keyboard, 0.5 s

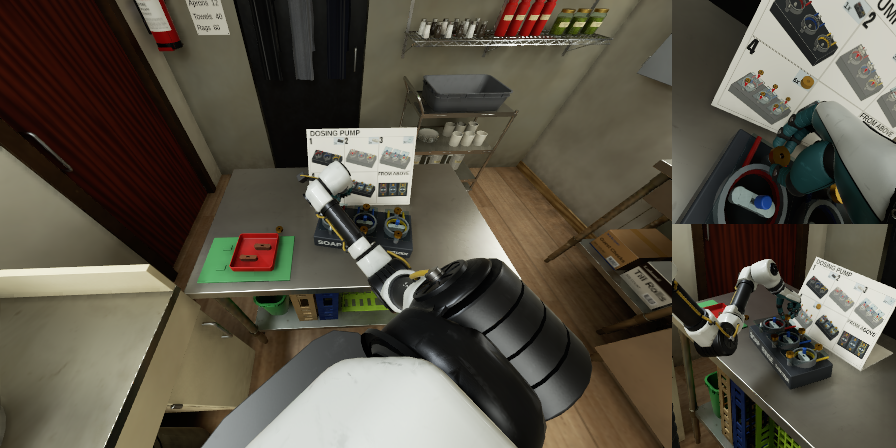R -1 579 587, -1 100 -1, 16 1 99, 18, tips 14 30 124, 24 62 125, 6 64 125, -10 40 59, -21 40 53. Base. Head -40 50. Camera 682, 0 77 64, 100 0 0

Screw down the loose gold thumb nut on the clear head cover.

> w1 e51 x15 ring -1 2 -2 little 0 1 -1
